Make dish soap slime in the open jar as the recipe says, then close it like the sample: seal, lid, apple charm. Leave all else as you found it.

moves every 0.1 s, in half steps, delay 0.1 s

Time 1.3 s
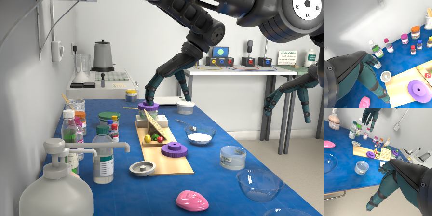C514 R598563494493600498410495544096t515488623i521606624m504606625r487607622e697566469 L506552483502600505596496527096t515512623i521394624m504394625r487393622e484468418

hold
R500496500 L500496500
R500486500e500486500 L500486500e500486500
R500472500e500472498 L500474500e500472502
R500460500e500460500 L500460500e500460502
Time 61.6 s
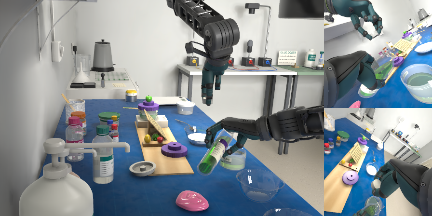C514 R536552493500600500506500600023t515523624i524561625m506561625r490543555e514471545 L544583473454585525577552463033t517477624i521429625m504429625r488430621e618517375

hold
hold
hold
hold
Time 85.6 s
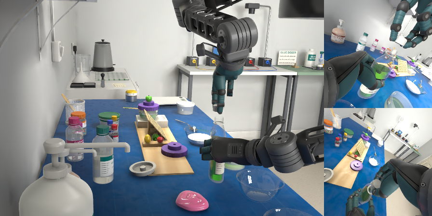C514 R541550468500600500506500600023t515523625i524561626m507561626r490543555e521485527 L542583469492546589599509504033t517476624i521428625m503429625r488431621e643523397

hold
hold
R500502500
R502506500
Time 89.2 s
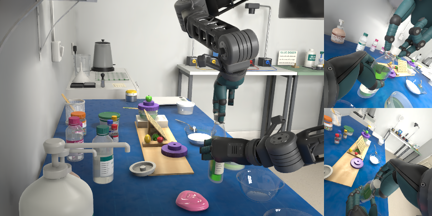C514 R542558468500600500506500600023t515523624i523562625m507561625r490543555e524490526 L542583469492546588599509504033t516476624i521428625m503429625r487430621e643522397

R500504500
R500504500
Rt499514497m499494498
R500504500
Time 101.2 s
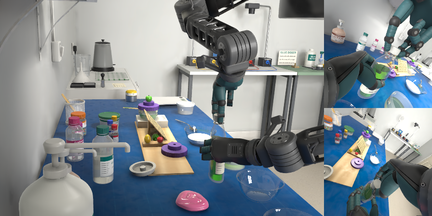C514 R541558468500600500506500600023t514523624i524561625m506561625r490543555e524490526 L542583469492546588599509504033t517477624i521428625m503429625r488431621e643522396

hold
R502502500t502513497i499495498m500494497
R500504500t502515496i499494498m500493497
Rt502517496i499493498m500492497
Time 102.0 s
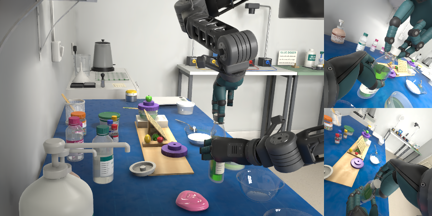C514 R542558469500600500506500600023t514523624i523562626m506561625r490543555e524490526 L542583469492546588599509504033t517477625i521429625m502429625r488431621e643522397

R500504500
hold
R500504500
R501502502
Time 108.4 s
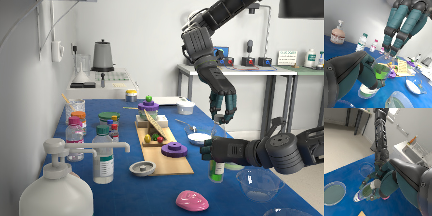C514 R542558466500600500538500407022t515524624i524561625m506561625r490543555e538505578 L542583469490546588599512505033t518477625i521429625m503429625r488431621e644523399

R501502502500582502500 L504508499500500502500
R501502502501582502500 L504508499500500502500
R501504502502582500500 L504510499t500465487
R501504502502582500500
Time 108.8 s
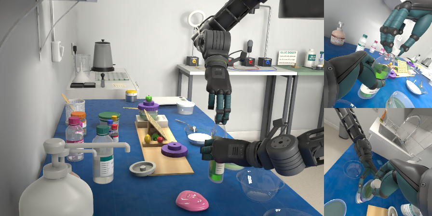C514 R542558466500600499479499402022t515524624i524562625m506561625r490543555e550514581 L542583469489545589599514504033t519477625i522428625m503429625r488432621e645523401

R501502502502582500500
R503502503501582502500
R503502503501582502500
R503502503502572500500 Lt498465487
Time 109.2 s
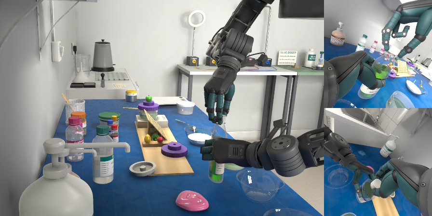C514 R541559467500600499428499430022t515524624i524562625m506561625r490543555e565525574 L542583469489545589599514504033t519477625i522429625m503430625r488432621e645523401

R504502501502556500500
R503502503504534501500
hold
hold
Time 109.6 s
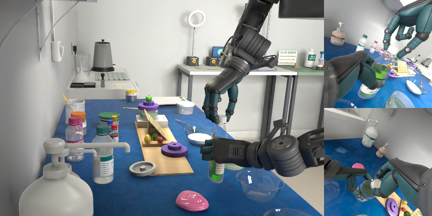C514 R541559467499600499409499459022t515524624i524562625m506561625r490543555e571530568 L543583469489545589599514504033t519477625i522429625m503430625r488432621e645523401

hold
Lt497465487
R504502499502500499500t503527491i497486495m499486494r500500502
R504502501502510499500t505540483i496479492m499480490
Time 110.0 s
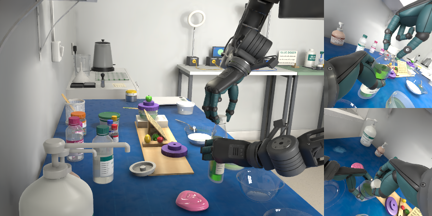C514 R541559467499600499409499459022t515524624i524562625m506561625r490543555e571530568 L543583469489545589599514504033t519477625i522429625m503430625r488432621e645523401

R504502501502518499500t505541482i496479491m499479489r500500501e506506481
R504502499502522499500i496478491
R502502499502524499500i496479491r500500499 Lt496465487
R504500501500524498500t507540482i496478491
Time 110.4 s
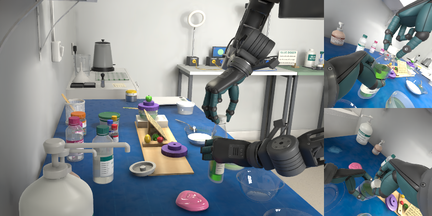C514 R541559467499600500404499471019t513526624i524562625m501559624r490543557e573531564 L542583469489545589599514505033t519477625i522428625m503430625r488432621e645523401

R503500503500524500500
R501500502502524500500
R502500499502526499500
R502500499502526499500
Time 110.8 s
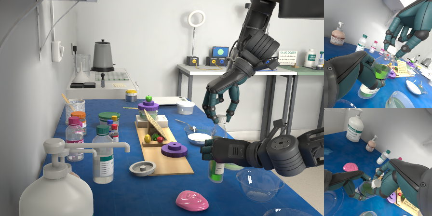C514 R541559467499600500401499488019t512526624i525561625m501559624r490543556e577533559 L542583469490545589599514504033t518477625i522428625m503429625r488432621e645523401

R502500500500524500500i495477490m504481489
R501500502500524500500
R502500500500524500500e508504473 Lt495465487
R503500497500524500500i488479490m498481491
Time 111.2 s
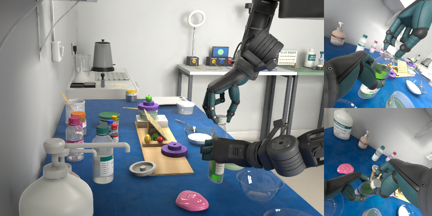C514 R541559468500600500400500506018t513526624i532558624m508560625r490543556e580534554 L543583469490545589599514504033t518477625i522429625m503429625r488432621e645523401

R503500497500524500500t509540482m496481491
R504500499500524498500
R502500499500524498500t514540482i495477490m498479490
R502500500502524500500i497477490m504479488
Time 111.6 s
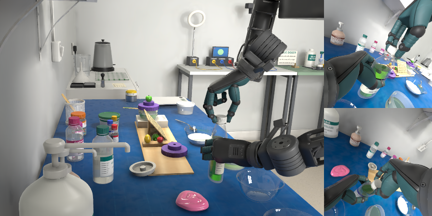C514 R541559467500600500403500523019t508526623i522561625m500559625r490543556e582534548 L543583469490545589599514504033t517477625i522429625m503429625r488431621e645523401

R502500500502524500500
R502500500500520498500t515541481i500478490m502480489
R502500499500514498500i504479492m499482491
R502500499500510500500
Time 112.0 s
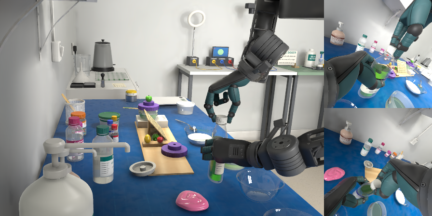C514 R541559467500600500407500537020t511525624i521562625m506559624r490543556e585535544 L543583469490545589599514504033t517476625i522428625m503429625r488431621e645523401

R503500497500508500500i497475489
R500500498500508500500t511537483i493469486m504490494
R501500496499510498500
R501498496499514498500i502471488m503492495e517498479
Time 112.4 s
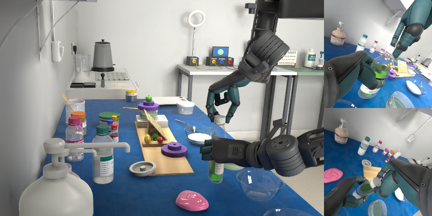C514 R541559468499600501410499543014t514529623i521565626m505552622r490543556e586534543 L542583468490545589599514504032t518476624i521428625m503429626r488431621e644523400

R501500496500518500500t508537483i496470486m500494497e532498470
R501500496500514500500 Lt494467487m501514495r501504499
hold
Rt507535483i496469486m499496498
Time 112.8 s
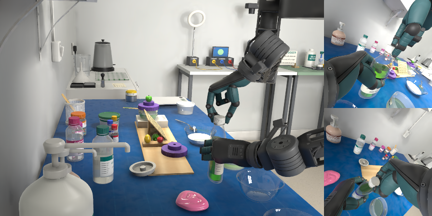C514 R542559467500600500414500552012t516530623i524565626m506550621r490543556e590534539 L542583468490545589599514505032t518475624i521427625m503428626r488431621e644523400

Ri495468485m499500501
R502500500500500500500
hold
hold
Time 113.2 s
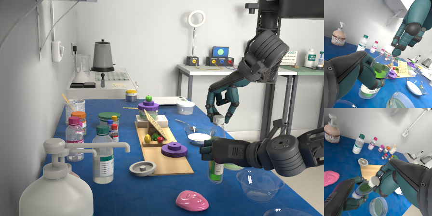C514 R542559468500600501415499553011t516531623i523566626m505548621r490543556e590534539 L542583468489545589599514505032t518475624i521427625m503428626r488431621e644523401

hold
hold
Rt504523491i497477491
Rt501506499i499494499
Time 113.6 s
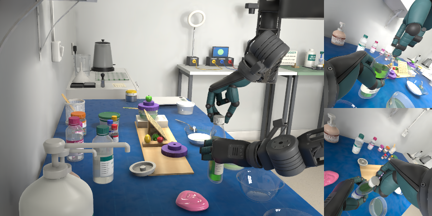C514 R542559468500600501415499553011t515531623i523566626m505548621r490543556e590534539 L542583468489545589599514505032t518475624i521427625m503428626r488431621e645523401

Rt500498500i500501500m500502500
Rt501497500i500503500m500504500 Lt493468488i499520495
Rt501494499i500505499m500511501r500500501
Rt501487501i500510499m500522503r500499505
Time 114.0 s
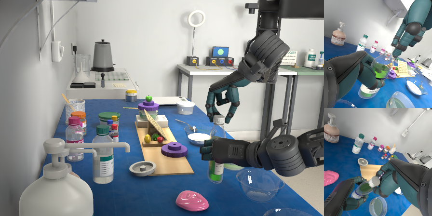C514 R542559468500600501415499553016t515528623i523570627m505550621r490543556e590534539 L542583468489545589599514505032t518475624i521427625m503428626r488431621e644523401

Rt500491501i501509498m501528504r500497506
Ri501505499m501528503r500498507
Ri501498500m501512502r500499505
Ri500496501m501498501r500500504
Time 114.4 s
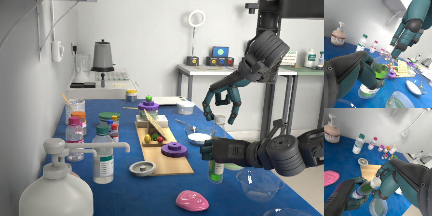C514 R542559468500600501415500552046t515518624i524579625m506581625r490540563e590534539 L542583469489545589599514505033t517475624i521427625m503428626r488431621e645523401

Rt500501500i500496500m500493500
Rm500494500
R500500498500494500500 Lt492467488i500520495m501515495r500505499
R497500493500476500500
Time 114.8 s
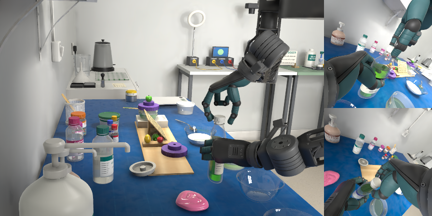C514 R542559468500600500415500552040t516519624i524574625m506575625r490540566e590534539 L542583469489545589599514505033t517475624i521427625m503428626r488431621e645523401

R494500490500454500500
R495502495500434500500
R500502498500422498500e459498581
R501500502500418498500
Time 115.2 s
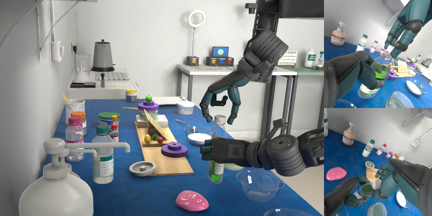C514 R541559466499600501402499518040t516519624i524574625m506575625r490540566e584534550 L542583469489545589599514505033t517476624i522428625m504429626r488431621e645523401

R500500502499418498500
R502500500499418498500e446478584
R502500500498418500500
R500500502498418500500
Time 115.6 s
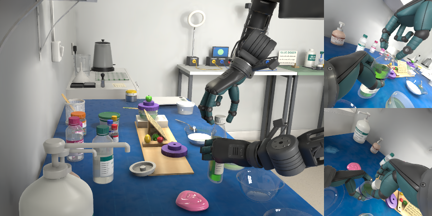C514 R541559466500600501406500466040t516519624i524574625m506575625r490540566e576532563 L542583469489545589599514505033t517476624i522428625m504429626r488431621e645523401

R500502502499418498500
R498500500500418498500
R498500500500418498500e423448542
R498500501499418498500
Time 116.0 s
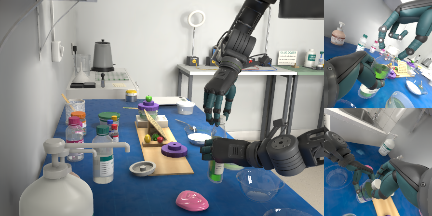C514 R541559466499600500449500414040t516519624i524574625m506575625r490540566e558521578 L542583469489545589599514505033t517476624i522428625m504429626r488431621e645523401

R498500501499418498500
R498500500500418498500
R498500500500418498500
R498502500500418498500
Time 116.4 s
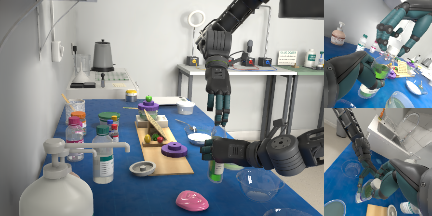C514 R541559466499600500506500400040t516519624i524574625m506575625r490540566e543510580 L542583469489545589599514505033t517476624i522428625m504429626r488431621e645523401

R498502500500422498500
R499500498500434498500
R500498500499450498500
R502500500500474498500
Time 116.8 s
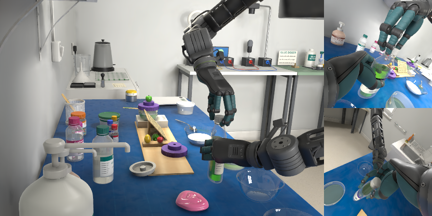C514 R541559466499600500555500416040t516519624i524574625m506575625r490540566e535505573 L542583469490545589599514505033t517476624i522428625m504429626r488431621e645523401

hold
R502500499500498500500
hold
R500500500
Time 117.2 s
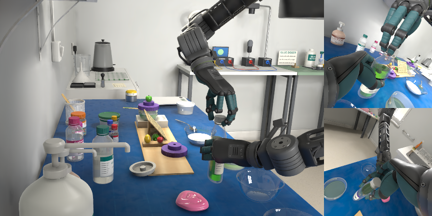C514 R541559466500600499561500421040t516519624i524574625m506575625r490540566e534505572 L542583469490545589599514505033t517476624i522428625m504429626r488431621e645523401

Rt499503500i500496500m500495500
hold
Rt500503500i500496500m500495500
Rt500503500i500496500m500495500
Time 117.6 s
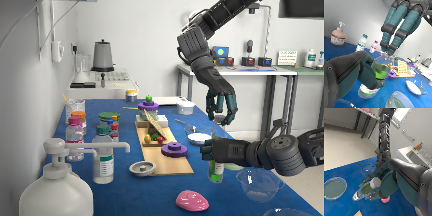C514 R541559466500600499561500421035t515521624i524571625m506571625r490540566e534505572 L542583469490545589599514505033t517476624i522428625m504429626r488431621e645523401

Rt500503500i500496500m500495500
Rt500503500i500496500m500495500
Rt500503500i500501500m500495500
Rt500503500m500495500
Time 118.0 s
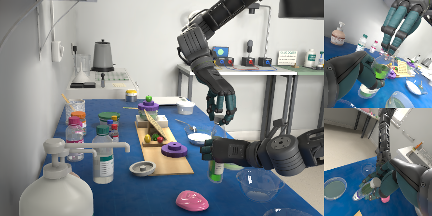C514 R541559466500600499561500421026t515525624i524568625m506564625r490540566e534505572 L542583469490545589599514505033t517476624i522428625m504429626r488431621e644523401

Rt500504500m500497500
Rt500502500i500497500m500498499
Rt500506499i499495499m500497498r500500497
hold
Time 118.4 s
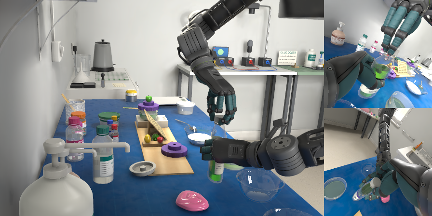C514 R541559466500600499561500421024t515526624i524568625m506563626r490540566e534505572 L542583469490545589599514505033t517476624i522428625m504429626r488431621e645523401

Rt501507498m500496498r500500497
Rt501507498r500500497
hold
Rt501508498i500495499m500495498r500500497
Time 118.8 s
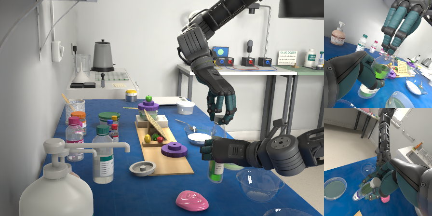C514 R541559466500600499561500421023t515527624i523567625m506562625r490540562e534505572 L542583469490545589599514505033t517476624i522428625m504429626r488431621e645523401

Rr500501497
Rt500505499i500497500m500497499r500500499
Rt500501500i500499500m500499500r500500501
Rt500498500i499502500m500502500r500499502
